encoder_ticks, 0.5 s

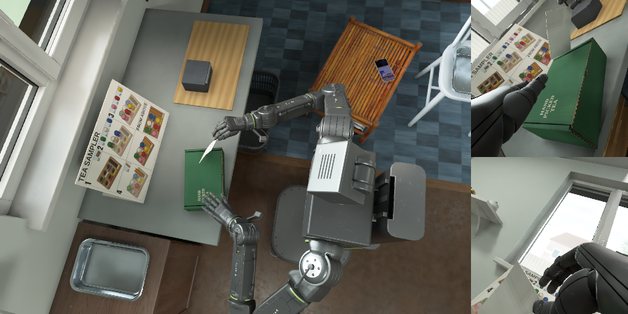R joints -10 49 -6 133 -6 -7 61, 476 -178 1002, 74 51 -44, 44 14 89, 16, tips 13 25 104, 20 53 105, 5 53 105, -9 34 55, -18 33 49. L joints 54 52 -66 144 33 -75 51, 406 81 934, 19 -6 -98, -82 54 -19, 25, tips 47 -87 62, 23 -120 82, 4 -129 86, -15 -122 82, -34 -103 71. Torso joints 683. Base. Camera 222 199 2095, 15 -27 -95, -98 -19 -10
1934,2608,1982,3558,1978,1970,2737,16,13,25,104,20,53,105,5,53,105,-9,34,55,-18,33,49,2663,2642,1295,3685,2428,1194,2633,25,47,-87,62,23,-120,82,4,-129,86,-15,-122,82,-34,-103,71,683,0,0,2048

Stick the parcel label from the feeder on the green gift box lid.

1936,2612,1982,3561,1979,1965,2737,16,13,25,104,20,53,105,5,53,105,-9,34,55,-18,33,49,2667,2624,1287,3668,2420,1193,2635,24,47,-88,62,22,-120,82,4,-129,86,-15,-122,82,-34,-103,72,683,0,0,2048
